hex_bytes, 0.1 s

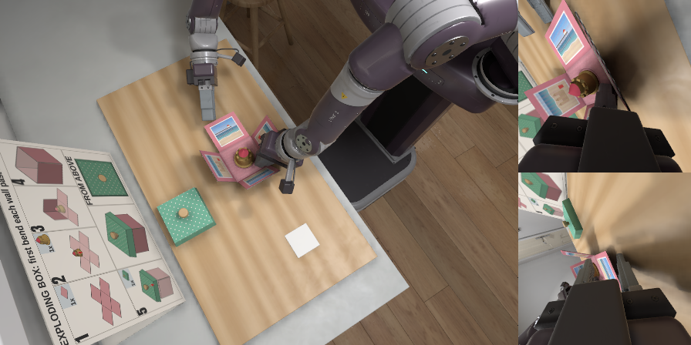R -126 797 443, 5 51 -86, -3 86 51, 43. L 6 801 322, -46 88 12, 85 47 -22, 0. Base. Camera 1622, 0 94 34, 100 0 0

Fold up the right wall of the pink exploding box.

7D17C88238008008008A8800800800800800800FFF800800800
